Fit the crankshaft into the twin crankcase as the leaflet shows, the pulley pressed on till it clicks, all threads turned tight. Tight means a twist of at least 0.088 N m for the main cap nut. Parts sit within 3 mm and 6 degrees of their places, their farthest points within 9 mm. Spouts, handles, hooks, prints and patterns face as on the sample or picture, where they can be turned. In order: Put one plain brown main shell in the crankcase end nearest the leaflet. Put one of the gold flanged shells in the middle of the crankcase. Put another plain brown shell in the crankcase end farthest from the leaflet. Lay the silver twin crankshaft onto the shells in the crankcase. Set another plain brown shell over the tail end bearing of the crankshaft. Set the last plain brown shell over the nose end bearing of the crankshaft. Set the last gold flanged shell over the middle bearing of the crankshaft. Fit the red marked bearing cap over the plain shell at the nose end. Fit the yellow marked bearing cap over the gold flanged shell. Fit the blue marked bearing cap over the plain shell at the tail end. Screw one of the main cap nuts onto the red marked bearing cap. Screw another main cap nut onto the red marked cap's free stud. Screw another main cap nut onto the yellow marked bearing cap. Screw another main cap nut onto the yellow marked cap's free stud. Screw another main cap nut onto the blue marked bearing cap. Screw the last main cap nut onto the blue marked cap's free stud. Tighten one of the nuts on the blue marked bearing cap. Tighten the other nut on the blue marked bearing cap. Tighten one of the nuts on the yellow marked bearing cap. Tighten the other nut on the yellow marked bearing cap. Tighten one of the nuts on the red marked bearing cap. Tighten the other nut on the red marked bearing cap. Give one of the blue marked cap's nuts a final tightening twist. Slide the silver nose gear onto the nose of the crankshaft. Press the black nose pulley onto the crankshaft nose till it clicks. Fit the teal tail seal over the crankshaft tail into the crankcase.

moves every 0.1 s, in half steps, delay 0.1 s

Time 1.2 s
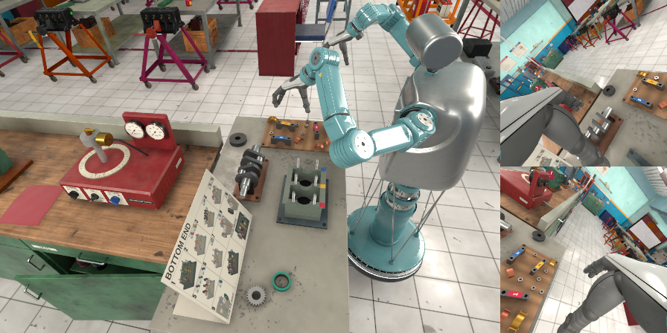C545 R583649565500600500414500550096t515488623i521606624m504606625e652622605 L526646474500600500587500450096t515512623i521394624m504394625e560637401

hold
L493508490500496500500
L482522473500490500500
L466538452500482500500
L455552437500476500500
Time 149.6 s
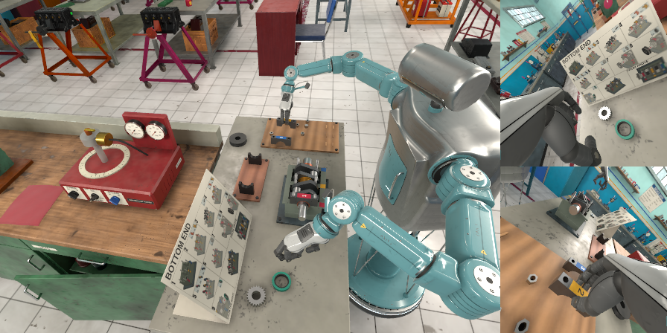C545 R529713547500600500460500408015t515531624i524561625m507561625e605654566 L518684347500600500597500526032t516485608i516421609m506456574e598650308

R507426401500494498500
R506434395500494498500t503516496i498493498m499492497
R508442391500494500500
R508448387498494500500e475472486
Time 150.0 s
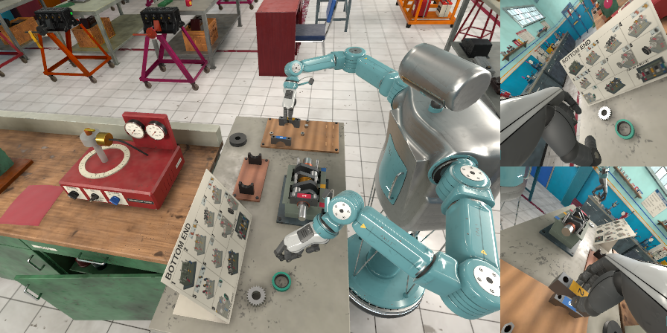C545 R530698526501600501463501407015t515531624i524561625m507561625e605650566 L518684347500600500597500526032t516485608i516421609m506456574e598651308

R510456385498494500500
R508462383498494500500
R508468383498494500500
R509474381500494500500e449472462
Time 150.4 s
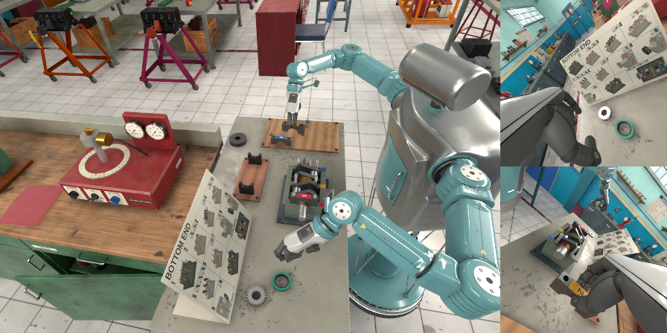C545 R532688501500600501468501405015t516531625i524561626m506561625e598645562 L518684347500600500597500526032t516485608i516421609m506456574e598651308

R509478379500492500500e447472456
R509484379498492500500e444474448
R509490381498494500500t500515495i499491497e444476440
R509492379498494500500e443476434
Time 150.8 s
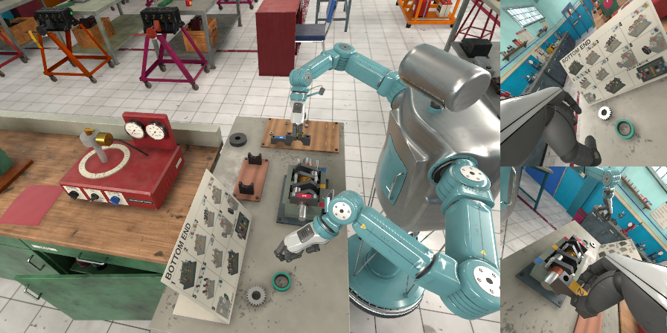C545 R534684476500600501472501404015t516531625i524562626m506561625e586639552 L518685347500600500597500526032t516485608i516421609m506456574e598651308

R509498379500494500500e445480428
R508506383500494500500e448484422
R508510391498494502500e454488423
R508516417498494502500e467498438
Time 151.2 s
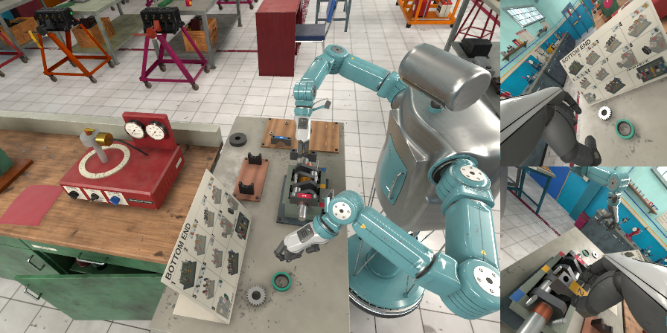C545 R536684450501600501477501403015t516531624i524561625m506561625e574635536 L518684347500600500597500526032t516485608i516421609m506456574e598651308

R504516448e479500457
R500510476
hold
hold
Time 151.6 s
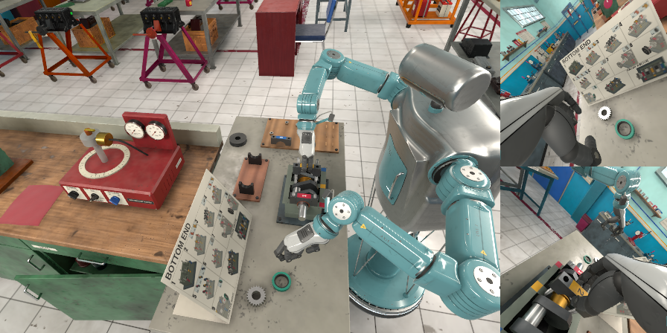C545 R537687437500600501479501402015t516531624i524561625m506561625e569634526 L518685347500600500597500526032t516485608i516421609m506456574e598651308

hold
hold
R500504500
R500508498
